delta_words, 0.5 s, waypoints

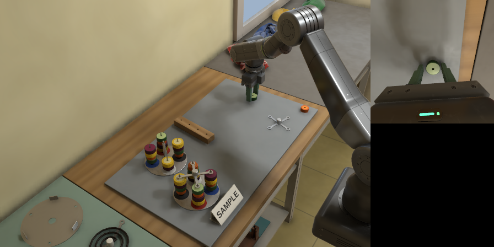R 219 956 1334, 0 100 0, 60 0 80, 46. Base. Camera 983, -4 63 77, 100 6 0

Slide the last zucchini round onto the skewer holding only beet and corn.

R down 2 tipaway 0 close 6 B500500500
